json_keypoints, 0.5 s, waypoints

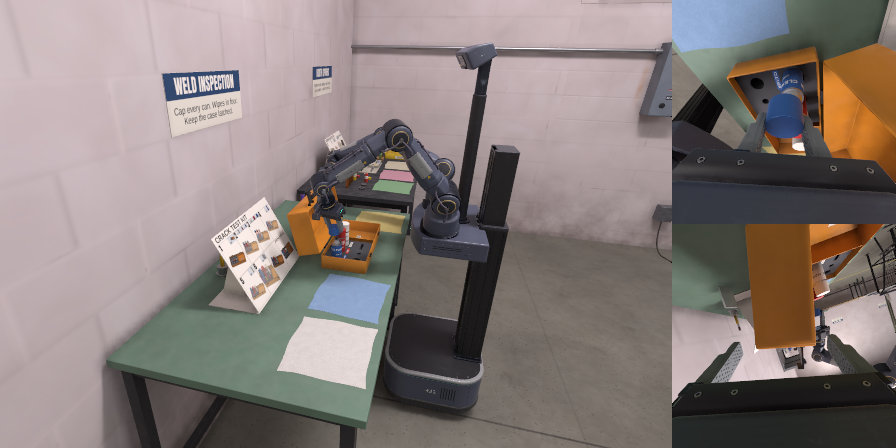R 619 -118 230, -7 94 -34, -97 2 25, 110. L 467 316 190, -16 -39 -91, 95 -32 -3, 43. Base. Camera 148 1643 804, 21 -89 -40, -97 -24 2
{"right": {"points": [628.1, -230.7, 270.4, 682.4, -119.1, 213.7, 556.6, -117.0, 246.0]}, "left": {"points": [486.5, 363.6, 298.7, 497.0, 306.2, 189.3, 437.3, 326.5, 191.0]}, "base": [0.0, 0.0, 0.000]}

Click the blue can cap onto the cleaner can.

{"right": {"points": [638.4, -254.0, 287.4, 690.5, -145.8, 225.7, 567.0, -153.0, 233.2]}, "left": {"points": [484.3, 330.2, 278.1, 494.2, 272.8, 168.7, 435.5, 292.8, 170.4]}}
